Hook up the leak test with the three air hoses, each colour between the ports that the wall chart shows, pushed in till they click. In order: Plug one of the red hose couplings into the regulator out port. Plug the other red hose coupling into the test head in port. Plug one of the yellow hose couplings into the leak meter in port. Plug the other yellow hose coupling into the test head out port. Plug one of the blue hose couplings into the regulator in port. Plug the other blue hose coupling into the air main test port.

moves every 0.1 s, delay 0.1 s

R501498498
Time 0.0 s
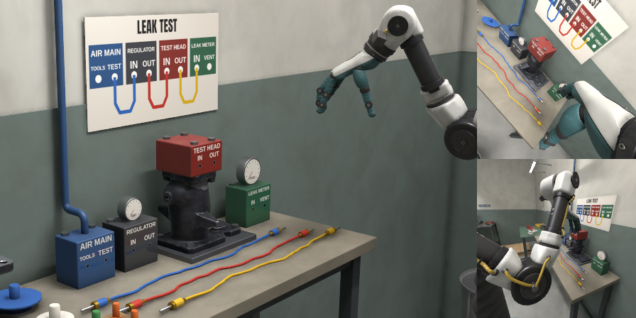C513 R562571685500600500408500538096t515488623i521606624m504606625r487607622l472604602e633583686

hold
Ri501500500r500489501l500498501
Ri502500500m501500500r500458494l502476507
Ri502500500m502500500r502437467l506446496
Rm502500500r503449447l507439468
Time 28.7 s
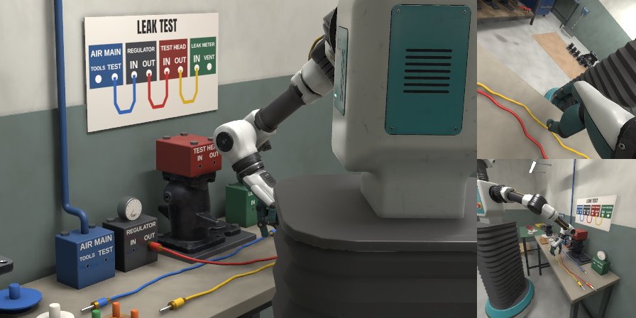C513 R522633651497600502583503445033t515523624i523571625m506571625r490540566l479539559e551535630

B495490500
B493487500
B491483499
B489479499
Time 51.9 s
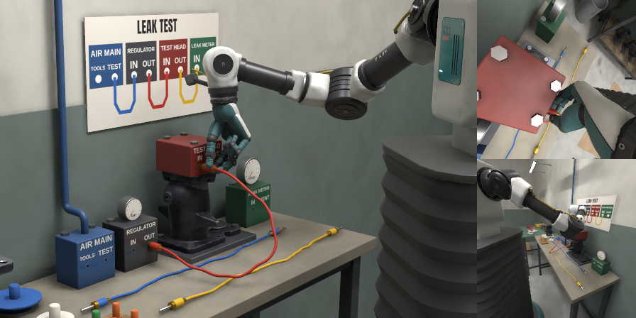C513 R488599666465581453563558552007t513534624i524556626m506556626r490542556l478542551e563562691

R489499507
R488499508
R490498506
R491498506
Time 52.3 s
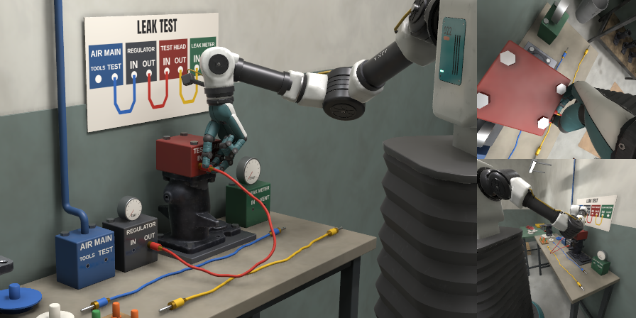C513 R486600667465581453563558552007t512534624i524556626m506556626r490542556l478542551e561562690

R490498507
R489498508
R490498507
R494498504m498474484r500501500
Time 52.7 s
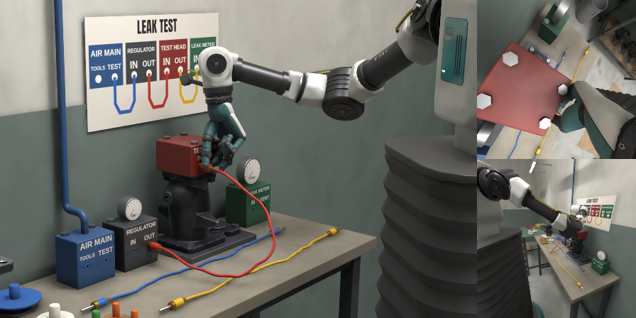C513 R486600667466581452563557552007t512535624i524557626m506557626r490542556l478542551e560562690

R499498501
R501498499
R502497498
R502497498
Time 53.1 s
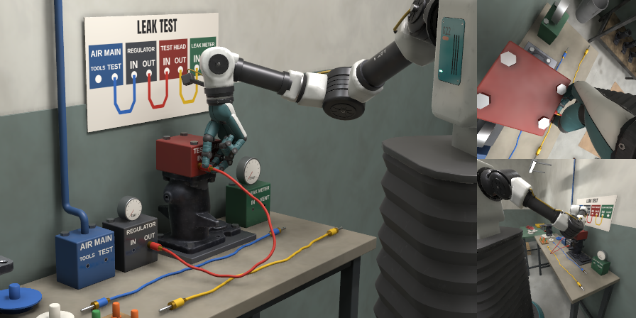C513 R486600667464581453563558552007t513534624i525556626m507556626r490543556l478542551e562562691

hold
hold
Rt508545474i494478489m498478486
R500498499t504525489i497491495m499492493r500500503l500500502
Rt502499498i499507499m500508498r501496506l501497505
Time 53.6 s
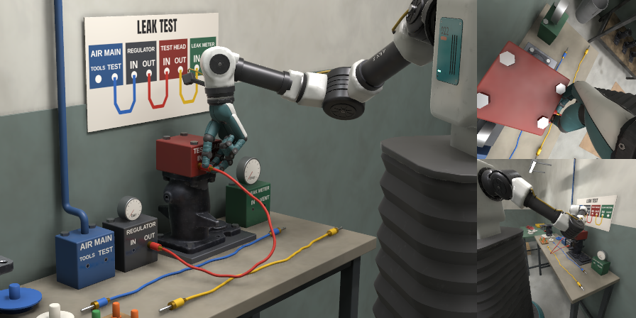C513 R486600667464581454563558552008t513534624i525557626m506557626r490543557l478542552e562562691

R501497500t502489500i500513500m500513500r500498505l501496506
R501496500t502487501i500513500m500514501l501498506
R502495500t501489501i499509500m500509501r500500502
R503492498t500496500i499503500m500502500r500500502
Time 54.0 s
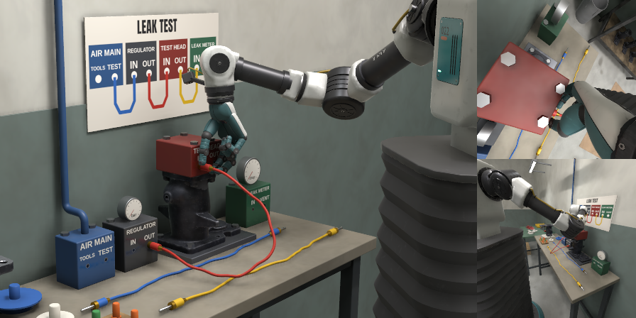C513 R486599667464581454563558552034t515523624i524571625m506571625r490541562l479539558e562562691

R504488496t499500500i499500500r500500502
R507482493t500501500i500499500r500500502
R510480493500501500500r500500502
R517486502500504498500
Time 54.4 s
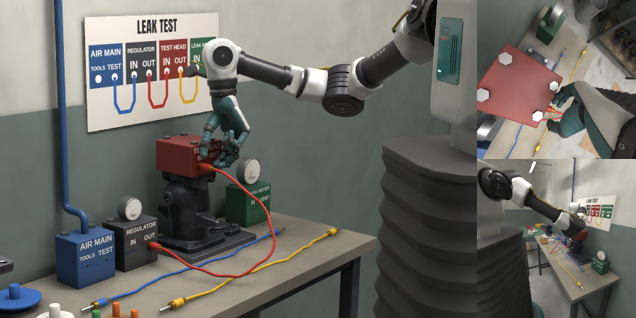C513 R489593665464581454563558552033t515523624i524571625m506571625r490541565l479539559e563559693

R524496514501509496500r500500501
R534508523501517491500
R540517526501524487500
R541526525501528483500
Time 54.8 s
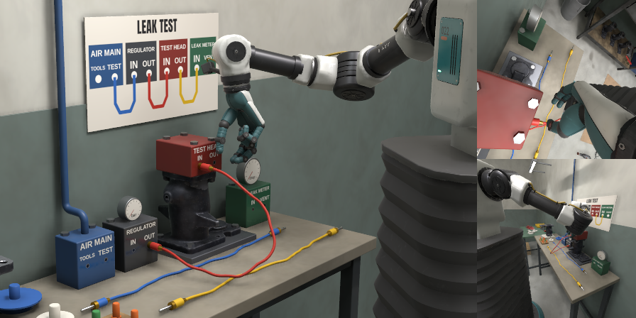C513 R501596674464585463578550537033t515523624i524571625m506571625r490541566l479539559e571550702

R538531523501530481500
R534536522501531481500
R532538523502532482500
R532539524503533483500
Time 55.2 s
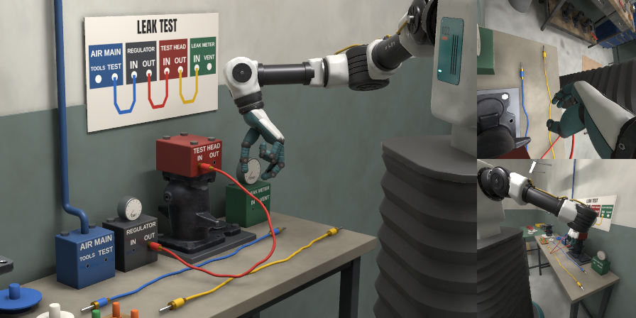C513 R515610684474594478596527500033t515523624i524571625m506571625r490541566l479539559e578549705

R533539524504533483500
R535539524504533484500
R534536522505531485500
R531531519505528487500
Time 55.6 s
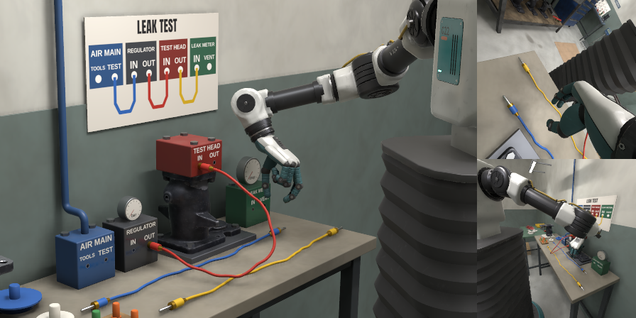C513 R529626695489599492590507457033t515523624i524571625m506571625r490541566l479539559e582554704

R525525514505523490500
R519517510504516493500
R513511506503511495500
R507505503
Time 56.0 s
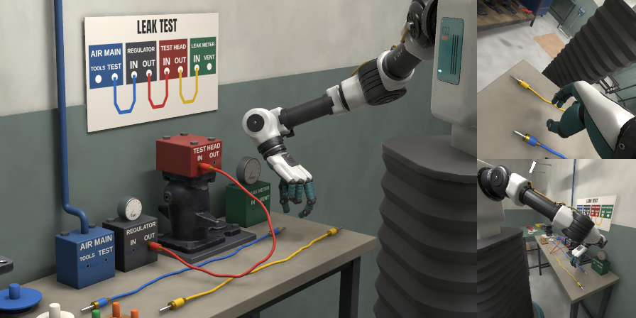C513 R538635700499600499577500436033t515523624i524571625m506571625r490541566l479539559e585556703

R502501500501502499500
hold
hold
hold
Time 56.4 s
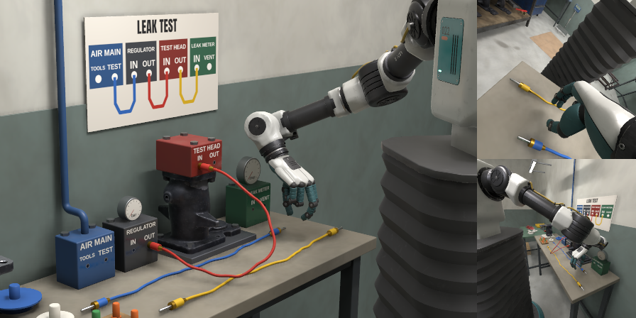C513 R538636700500600500576500435033t515523624i524571625m506571625r490541566l479539559e585557703

hold
hold
R499497499
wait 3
B500500499
B501501489
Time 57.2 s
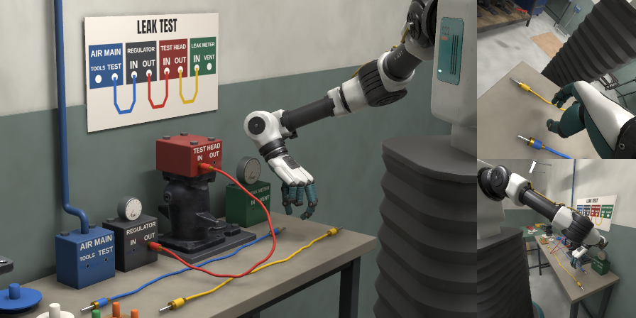C513 R538635700500600500576500435033t515523624i524571625m506571625r490541566l479539559e585557703

B501501471
B502502454
B502503446
B503503449
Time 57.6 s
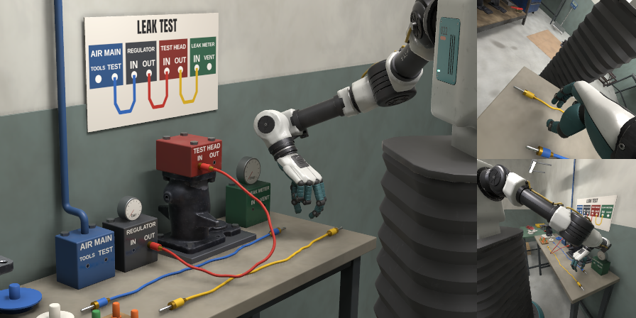C513 R548635706500600500570500428033t515523624i524571625m506571625r490541566l479539559e598557704

B502502463
B501501481
hold
hold
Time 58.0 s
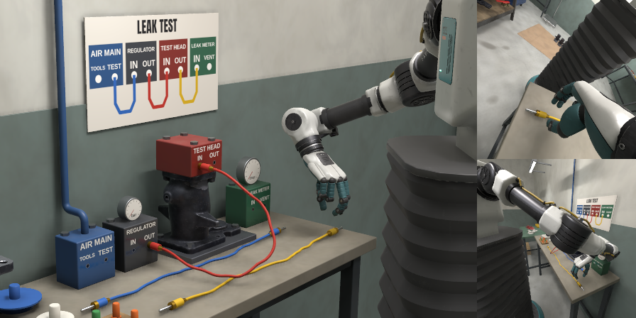C513 R559635710500600500563500422033t515523624i524571625m506571625r490541566l479539559e606557704

hold
hold
hold
R500507497500498500500t500503500i500499500m500498500
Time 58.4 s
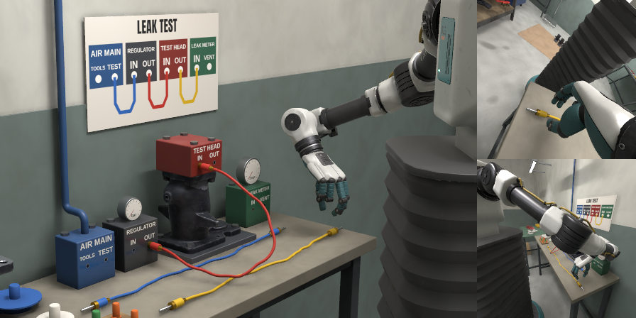C513 R559635710500600500563500422033t515523624i524571625m506571625r490541566l479539559e606557704

R500516496501497500500t501514497i499494499m500493498r500500498l500500499
R499524494501496500500t500507499i500497500m500497499r500499500l501500500
R499527495501496500500t500497500i500501500m500501500r500500501l500500501
R499525496t499492502l500500501
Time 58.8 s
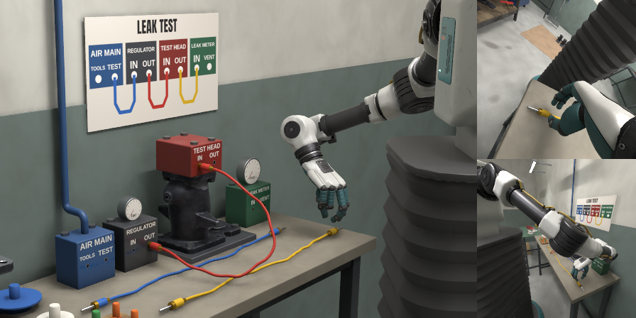C513 R558643709500600500566500425020t516532623i523567625m506566624r490540565l479539559e603564699

R500519498
R500510499
hold
hold
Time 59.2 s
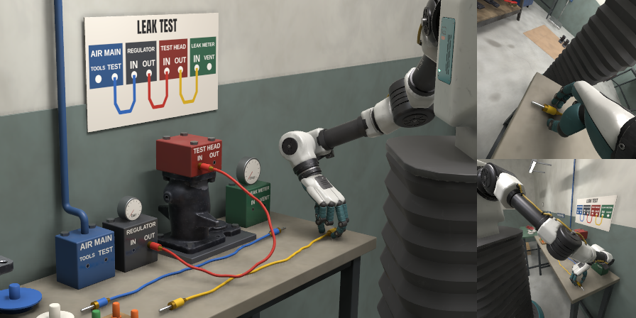C513 R558649708500600500567500426030t515525625i523570625m506569625r490540566l479539560e601567697

R501499500
R501498501
R502499501
R502499501
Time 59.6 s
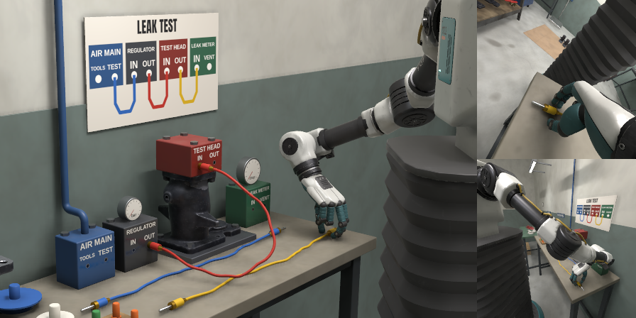C513 R558649709500600501567501426030t514525625i523570625m506569625r490540566l479539560e601567697

hold
Rt502499500
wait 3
Rt501505500i500496500m500496500
hold
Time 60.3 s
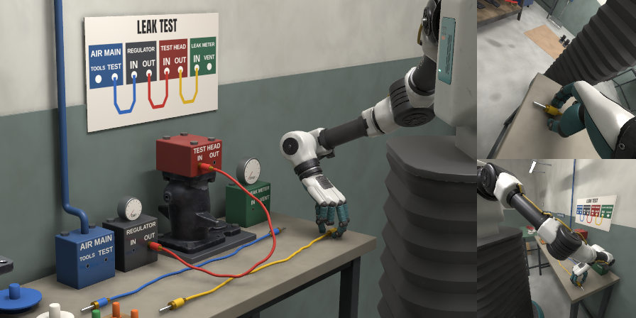C513 R559649709500600501567501426030t514524624i523570625m506569625r490540566l479539560e602567697

Rm500496500
Rt500505500i500496500m500496500
Rt500505500m500496500
Rt500505500i500496500m500496500
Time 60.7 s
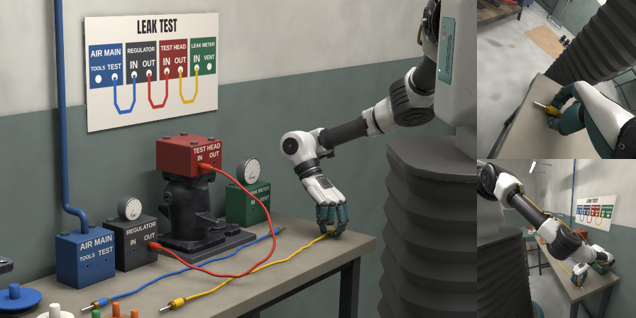C513 R559649709500600501567501426021t515529625i523564625m506563625r490540566l479539560e602567697

Rt500506499i500496500m500496500
Rt500506499i500496500m500496500
Rt500505500i500496500m500498500
Rt501500500i500496500m500501500
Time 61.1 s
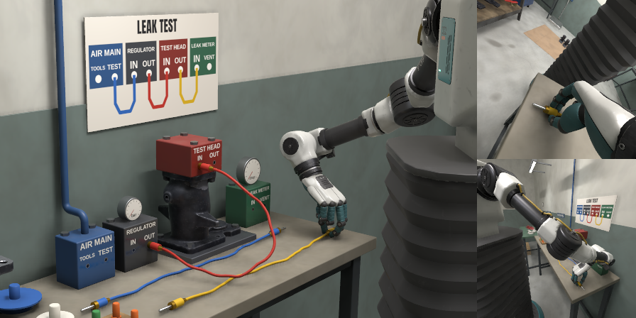C513 R559649709500600501567501426013t515532624i524560625m506560625r490540566l479539560e602567697

Rt501509497i499497499m500496498
Rt503527489i498488495m499486494r500500497l500501498
Rt506542477i496480491m498479489l501500497
Rt507544473i496477489m498478487r500500497l501500497
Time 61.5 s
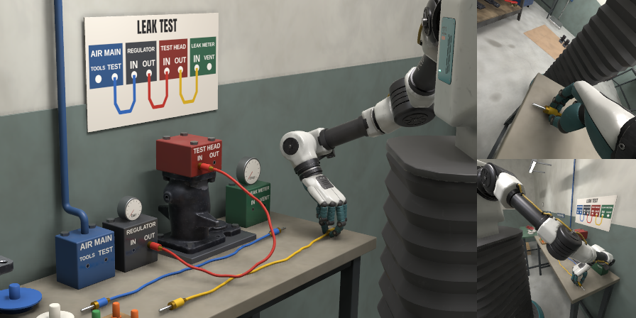C513 R559649709500600501567501426009t515534624i523559625m507558625r490540565l478539559e602567697

Rt507544473m498478487r500500497l501501497
R500499499r500500497l501500497
R500500499t507544473i496476489m498477487r500500497l500500498
Rm499477487r500500497l500500498
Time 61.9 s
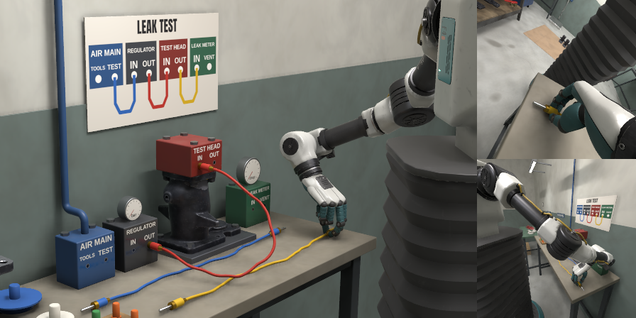C513 R559649709500600500567500426008t515536624i523559625m505558625r490540561l479540555e601567697

hold
Rt507545472i494476488m498476486r500501497l500501498
hold
hold
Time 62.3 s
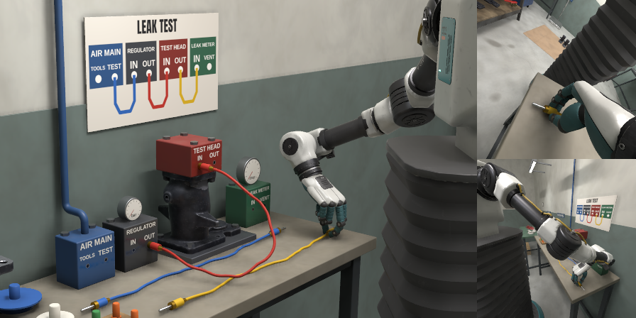C513 R559649709500600500567500426008t515535624i525558625m507558625r490541558l479540553e601567697

Rt507546472r499501499l500501499
hold
hold
R500491499r500502499
R499483499500499501500
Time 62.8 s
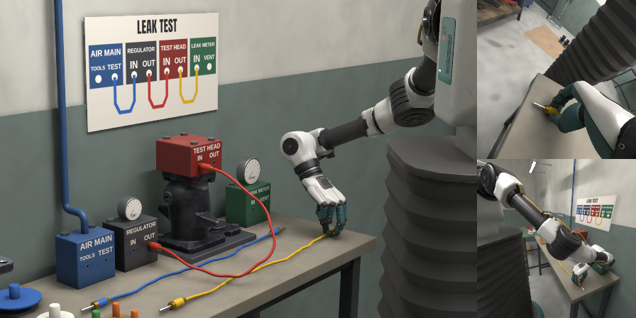C513 R559649709500600500567500426008t515536624i524558625m507558625r490542556l478541551e602567697

R492477501500495503500
R485479502501491506500
R478484503502487508500
R475489504502484509500
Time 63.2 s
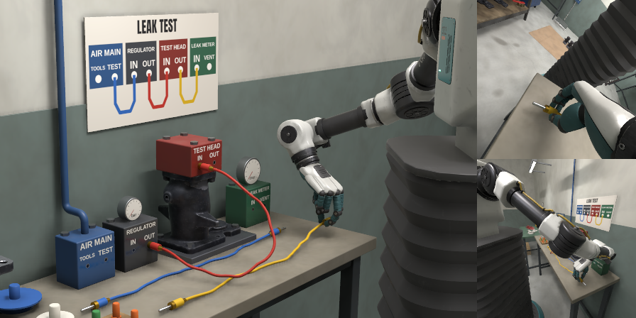C513 R554642710493600501575506434008t515536624i524558625m507558625r490543556l478541551e602562700

R475493505502482509500
R477495504502482508500
R479495503502482508500
R482496502502482507500
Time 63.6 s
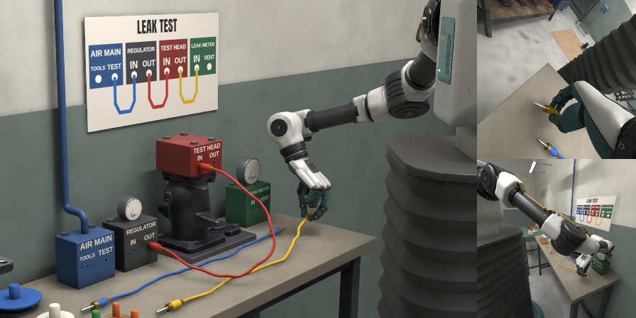C513 R544640712481598500587517454008t515536624i524558625m507558625r490543556l478541551e598563699

R485496502501481506500
R488498501501480505500
R490498500501480505500
R492499499501481504500
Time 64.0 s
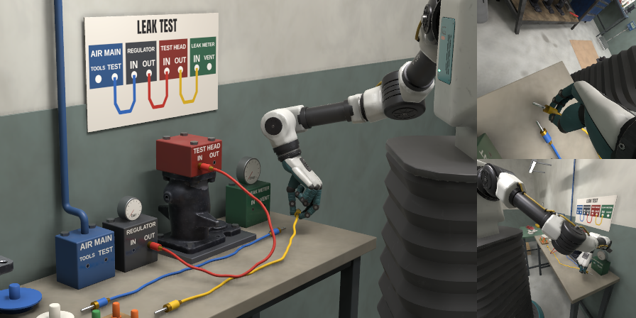C513 R538639713474596495595525479008t515536624i524558625m507558625r490543556l478541551e597564699

R494499499500481503500
R494499499500480503500
R494499499500480503500
R495499499500480503500
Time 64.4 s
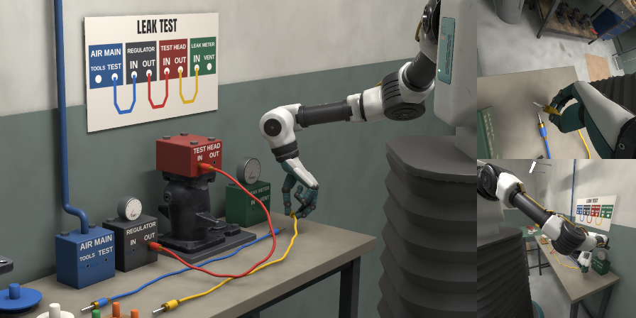C513 R536639712472595488596529505008t515536624i524558625m507558625r490543556l478541551e597564699

R494499499500480503500
R494499499500481503500
R494499499500481503500
R494499498501480503500
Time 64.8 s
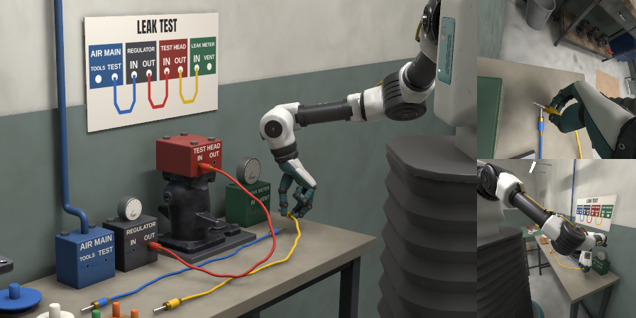C513 R533640712472594480589533530008t515536624i524558625m506558625r490543556l478541551e598564699

R494499499501480504500
R493499499500480503500
R493499500500482503500
R491498501501484502500
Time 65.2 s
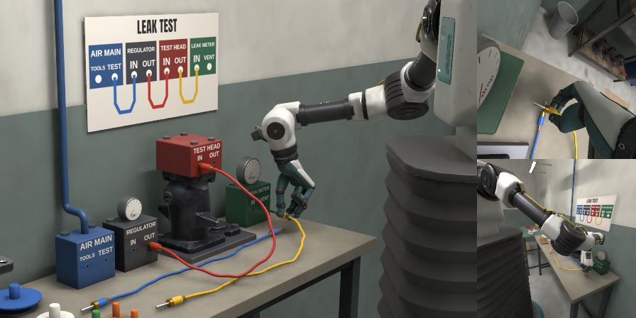C513 R531640712475593473576536553008t515536624i524558625m506558625r490543556l478541551e598564699

R490498505501490502500
R488498508500495501500
R490499507
R494499504
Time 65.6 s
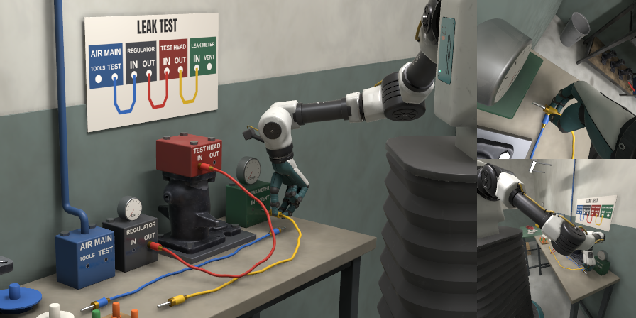C513 R526640714476593471570537561008t515536624i524558625m506558625r490543556l478541551e596565698

R498498501
R499498500
hold
hold
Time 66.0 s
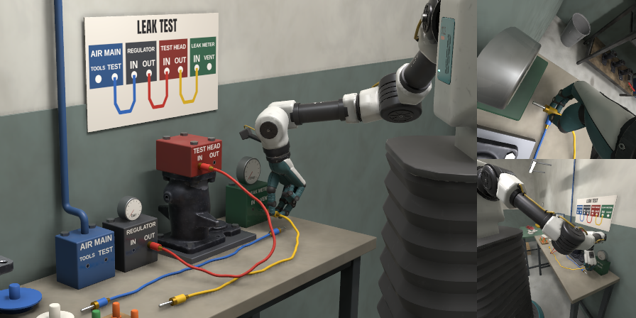C513 R526640715476593471570537561008t515536624i524558625m506558625r490543556l478541551e595565698

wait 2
R498498500500499500500
R496498502500498499500
R495498503500498499500
R495498502500498499500
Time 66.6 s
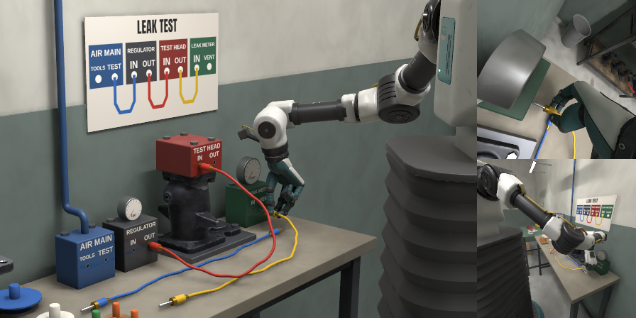C513 R524640716477593471569537562008t515536624i524558625m506558625r490543556l478541551e593565697

R495498503
R495498503500499500500
R495499503
R496498502
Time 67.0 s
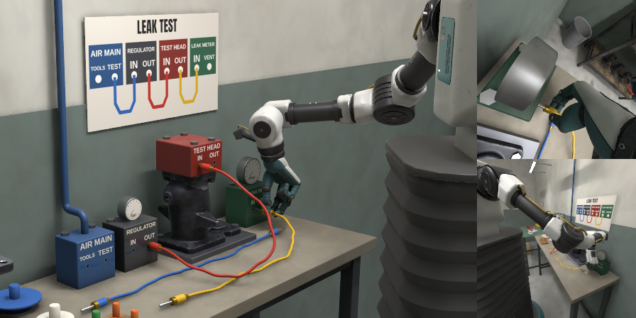C513 R522640717478593470569537563008t515536624i524558625m506558625r490543556l478541551e591566696

R497498502
R498498501
hold
hold
